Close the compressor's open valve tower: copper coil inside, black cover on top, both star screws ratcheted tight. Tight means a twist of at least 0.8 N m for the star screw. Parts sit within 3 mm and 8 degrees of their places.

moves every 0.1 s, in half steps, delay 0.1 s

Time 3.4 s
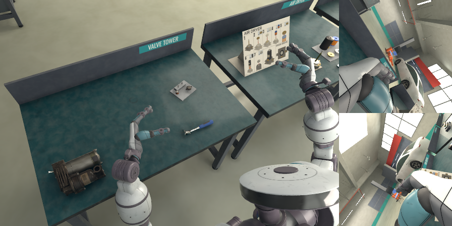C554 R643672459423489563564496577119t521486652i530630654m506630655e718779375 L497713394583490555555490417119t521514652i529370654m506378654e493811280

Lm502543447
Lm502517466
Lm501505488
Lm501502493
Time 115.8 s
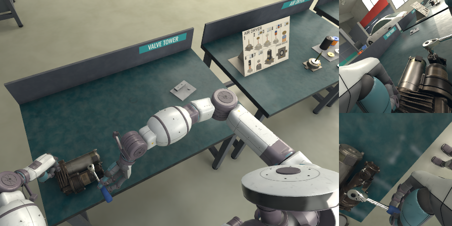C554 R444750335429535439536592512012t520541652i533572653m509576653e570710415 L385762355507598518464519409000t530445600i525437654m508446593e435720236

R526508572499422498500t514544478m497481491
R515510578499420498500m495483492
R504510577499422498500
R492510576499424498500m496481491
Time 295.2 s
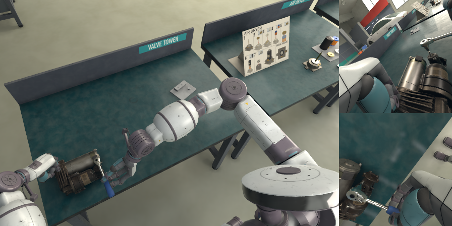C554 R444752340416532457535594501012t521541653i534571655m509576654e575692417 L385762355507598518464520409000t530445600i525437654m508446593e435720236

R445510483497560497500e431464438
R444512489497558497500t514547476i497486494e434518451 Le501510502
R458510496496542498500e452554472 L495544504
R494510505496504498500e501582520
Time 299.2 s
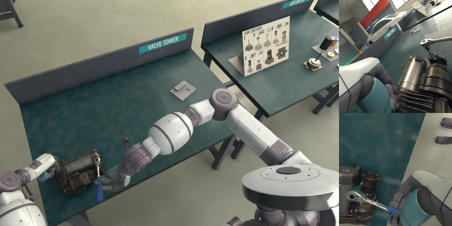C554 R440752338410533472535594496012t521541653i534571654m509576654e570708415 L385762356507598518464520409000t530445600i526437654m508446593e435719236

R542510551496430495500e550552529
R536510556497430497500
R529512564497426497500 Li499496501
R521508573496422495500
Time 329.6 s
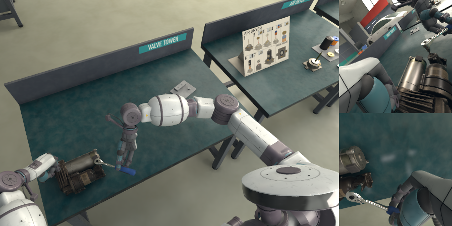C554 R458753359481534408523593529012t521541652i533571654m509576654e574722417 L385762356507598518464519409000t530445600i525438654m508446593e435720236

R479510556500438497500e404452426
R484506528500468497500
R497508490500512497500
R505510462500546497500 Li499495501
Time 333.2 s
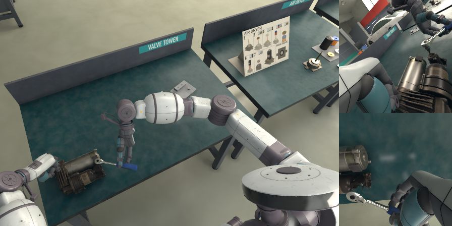C554 R458754363496533406518593532012t520541652i535571654m508577655e569720413 L385762356507598518464519409000t530446600i525437654m508446593e435720236

R485506533499466496500e441474450
R496508501500500497500
R502508477500530497500
R505508462500548497500
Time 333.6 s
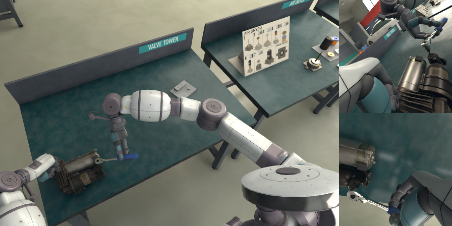C554 R457753369520533408510593535012t520541652i535571654m508576655e558715405 L385762355507598518464520409000t530446600i525437654m508446593e435720236

R505508452500556497500
R498508447500560497500
R492506449497560497500
R488508450497558497500e547496529
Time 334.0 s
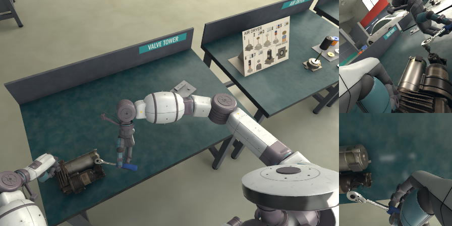C554 R458754359484534407521593530012t520541652i535571654m508576655e574719417 L385762356507598518464520409000t530446600i525437654m508446593e435720236

R482508453497558497500
R476508452499558496500
R472508456499558496500
R466508458497558497500
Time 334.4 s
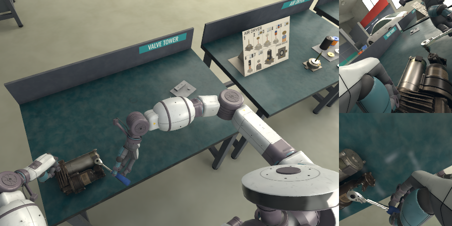C554 R453754349447533422531593518012t520541652i535571654m508576655e581717421 L385762356507598518464520409000t530446600i525437654m508446593e435720236

R463508461497558497500
R458508465497558497500t514545478i497488496m499471484
R453508468497558497500
R452510472497558497500
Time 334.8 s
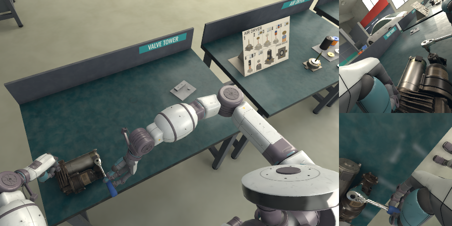C554 R445754341419532451535594504012t520541652i535572654m508576655e577708419 L385762356507598518464520409000t530446600i525437654m508446593e435720236

R447508479497560497500t513545477i496487495m498470483e438448453
R443508484497560497500e433470446
R448508491497552497500e439508451
R459510495496540498500m499471484e454524463
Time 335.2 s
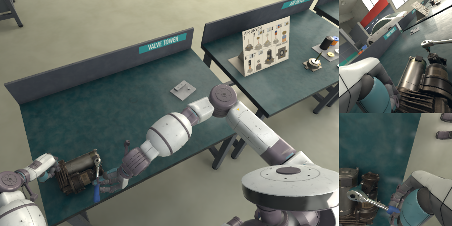C554 R435753338406532489533594489012t521541652i534572654m508576654e564698409 L385762356507598518464520409000t530446600i525437654m508446593e435720236

R476510499496524498500e474516477
R488508502496510498500e491508492
R492508506496504498500m497470483
hold
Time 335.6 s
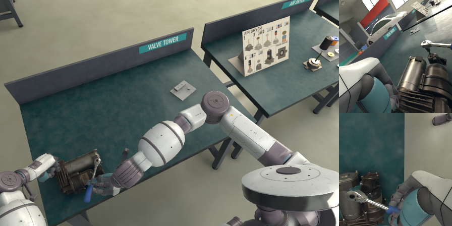C554 R430754337406532507530594483012t521541652i534572654m510576654e557700403 L385762356507598518464520409000t530446600i525437654m508446593e435720236

hold
R498508507496498498500
R513508510496482498500
R531508513496462498500
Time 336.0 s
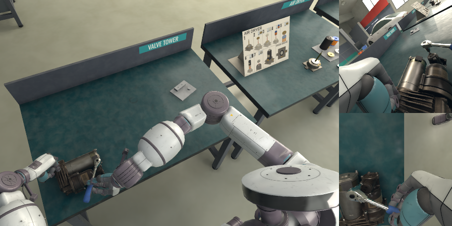C554 R430754337406532507531594482012t521541652i534572654m510576654e557701403 L385762356507598518464520409000t530446600i525437654m508446593e435720236

R545508520496448498500e567506556
R548508528496440498500e572512557
R549508535497434497500
R546510540497434497500
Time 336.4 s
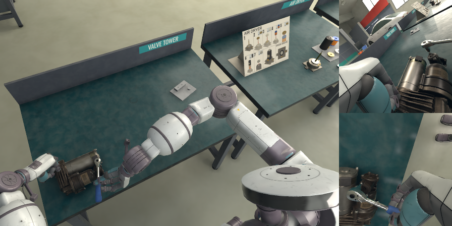C554 R439754338409533475535593494012t522541652i534572654m510576654e569702414 L385762356507598518464520409000t530445600i525437654m508446593e435720236

R541508547496434498500e552594532
R533508550496438498500e538608518
R525510549495444497500e521576506
R512508534496464498500e508532501
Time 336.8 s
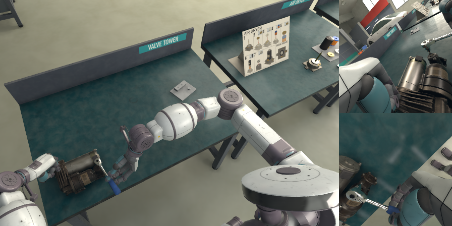C554 R450754344430533436535593511012t521541652i534572654m510576654e580718421 L385762356507598518464520409000t530445600i525437654m508446593e435720236

R495508509497496497500 L496544501
R481508487499524498500
R470510473499542498500
R462508469497552497500
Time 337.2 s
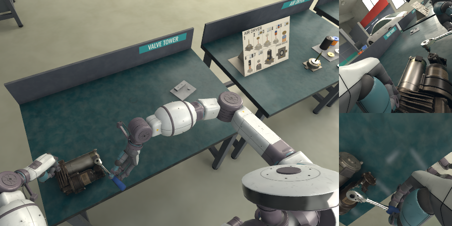C554 R451753346436533431534593513012t521541652i534572654m510576654e581720421 L385762356507598518464520409000t530445600i525437654m508446593e435720236

R456508469497556497500
R452508472497556497500
R450510477497556497500
R446510482497556497500
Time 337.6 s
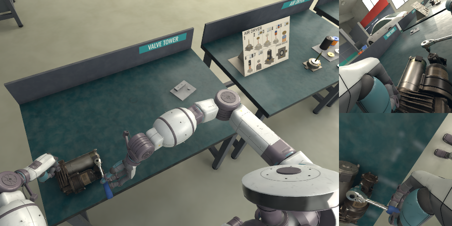C554 R443754340414532461536593499012t521541652i534572654m510576654e574713417 L385762356507598518464520409000t530445600i525437654m508446593e435720236

R445510486497556497500
R450508492497550500500
R458510499497540500500
R468510503496528498500
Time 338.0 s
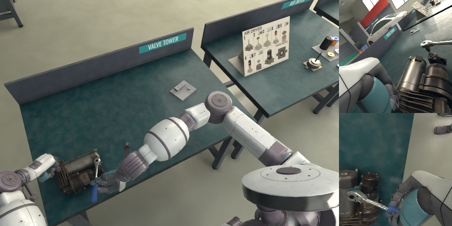C554 R433754337405532496533594486012t521541652i534572654m510576654e562707408 L385762356507598518464520409000t530445600i525437654m508446593e435720236

hold
R487510506497506500500
hold
hold
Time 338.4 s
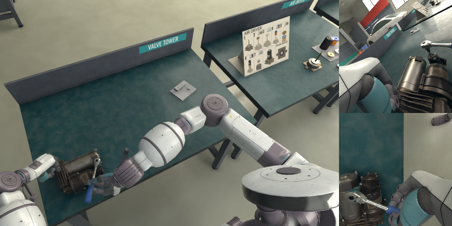C554 R430754337406532507531594482012t521541652i534572654m510576654e557706404 L385762356507598518464520409000t530445600i525437654m508446593e435720236

hold
R510508510496480498500e530504527
R531508516496458498500e555504548
R545508523496444498500e571504558
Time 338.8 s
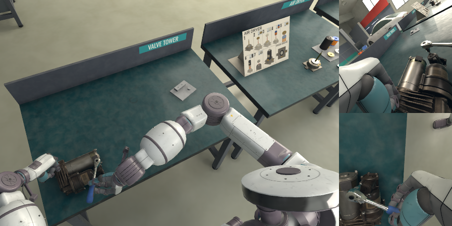C554 R433754337406533498533593486012t522541652i534572654m510576654e559706406 L385762355507598519464520409000t530445600i525437655m508446593e435720236

R545508530496438498500e575518557
R546508537496434498500e573536551
R541510541496438498500 Li500496501
R532508539496448498500
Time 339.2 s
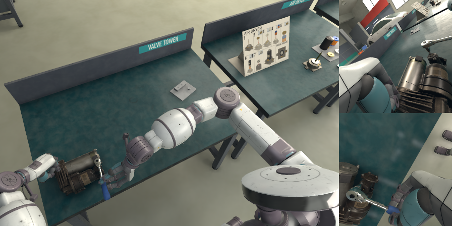C554 R444754340416533457536593502012t522541652i534572654m510576654e573709417 L385762355507598519464520409000t530445600i525437655m508446593e435720236

R509508521496478498500
R487508500496510498500 L496542501
R468510483497536497500
R455508477497550497500
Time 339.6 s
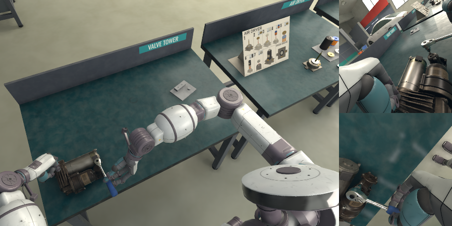C554 R446754341420532449535593504012t521541652i534572654m510576654e578713420 L385762356507598518464520409000t530445600i526437654m508446593e435720236

R450508477497556497500
R446508482497558497500 Li499496500
R450510489497550497500e443466456 L497544503
R459512495499538498500
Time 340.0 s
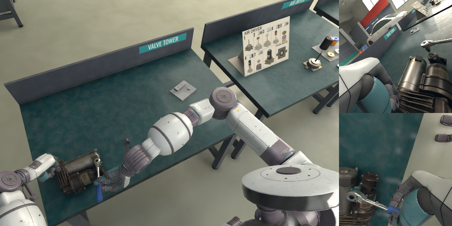C554 R437753337407532484534593490012t522541652i534572654m510576654e568705413 L385762356507598518464520409000t530445600i525437654m508446593e435720236

R473508502497522500500
hold
R489508506496502498500
L496544501
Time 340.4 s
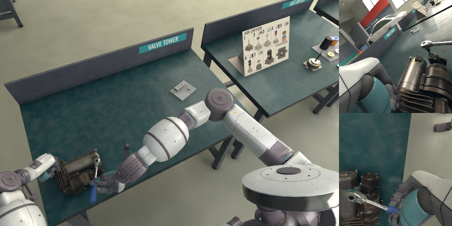C554 R434753337405532496533593486012t522541652i534571654m510576654e562701408 L385762356507598518464520409000t530446600i525438654m508446593e435720237

R489510506 Li499495501
hold
hold
R478510505497514500500
R468510503497524500500
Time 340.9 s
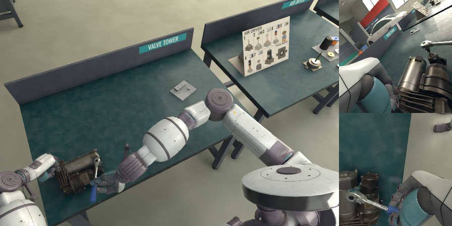C554 R433753337406533496533593486012t521541652i534571654m510576654e561701408 L385762356507598518464520409000t530445600i525437654m508446593e435720236

R463510502497530500500e465520469
R465510505497528500500e466538471
R475512505497518500500e480534482
hold
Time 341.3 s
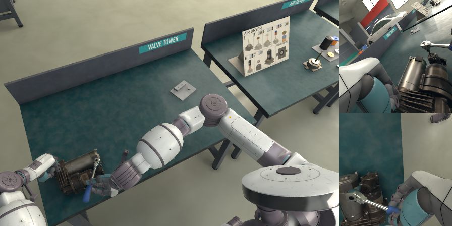C554 R429754337406533513530593481012t522541652i534571654m510576654e555704402 L385762356507598518464520409000t530445600i525437654m508446593e435720236

R488510507497504500500
hold
hold
hold
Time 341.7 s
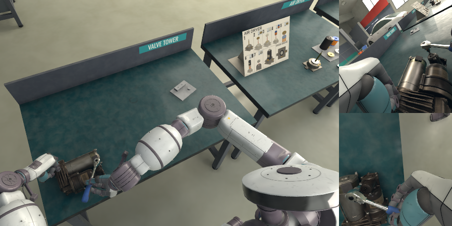C554 R428754337407533515530593480012t522541652i534571654m510576654e554705401 L385762356507598518464520409000t530445600i525437654m508446593e435720236

R505508509496488501500
R517508512494472499500
R537510516496452498500
R545508523496440498500
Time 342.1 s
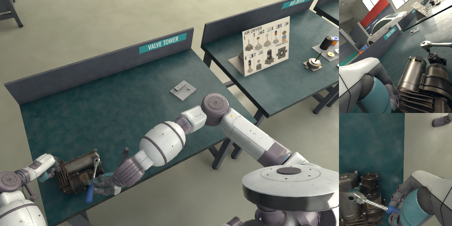C554 R432754337406533501532593484012t522541652i534571654m510576654e558706405 L385762356507598519464520409000t530445600i525437654m508446593e435720236

R540508524496446501500
R528510521496460501500
R510510515496478498500
Li499495501
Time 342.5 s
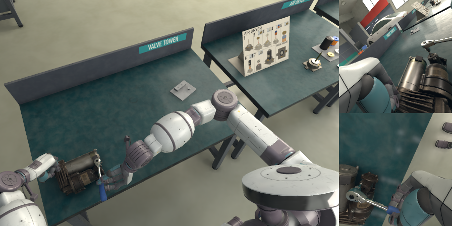C554 R441754339411532468535594496012t522541652i534571654m510576654e571711415 L385762356507598518464520409000t530445600i525437654m508446593e435720236

R495508507
hold
R497510505499500498500t513543479i498488495m497473485
R497512505504500505500t513539482i498490496m497474486
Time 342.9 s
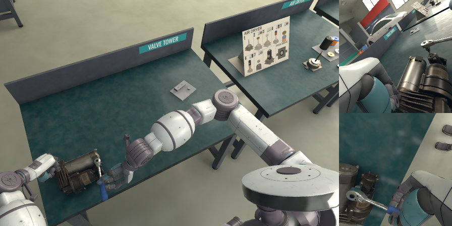C554 R441753339411532467535594496012t522541652i534572654m510576654e572712416 L385762356507598518464520409000t530445600i525437654m508446593e435720236

R497512503510500510500t512537484i499492497m497476487e507490505
R500510503513500513500t512535485m499477488e507488505
R503508500514498514500m502480490e507490505
R502510499517498512500t510540482i498489496m506482492
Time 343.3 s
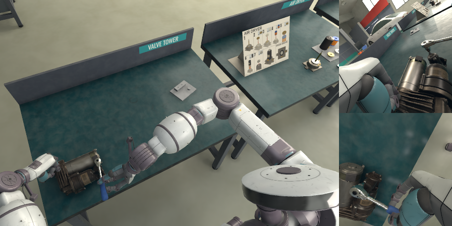C554 R442754339409527469526596506013t524540653i535573654m504575654e573710417 L385762356507598518464520409000t530445600i525437654m508446593e435720236

R498506501519500510500t508541481i497487495m501477488
R497504503519500508500t506540482i496485495m499476487
R495504504518500506500t504538482m498476487
R495504504t502537483i497485495m495476487
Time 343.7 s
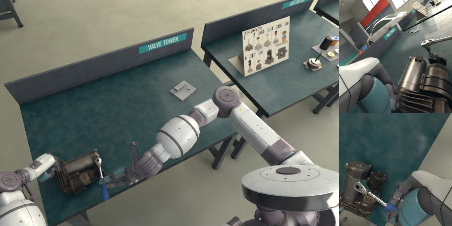C554 R442753338407523472518596520012t529542653i535575655m510573653e573707416 L385762356507598518464520409000t530445600i525437654m508446593e435720236

Rt501535485m498480489
R494504502
Rt499533486i497486496
R495504504500500500500t499532487i497487496m498482491
R497502503504500502500t499531487m498483491
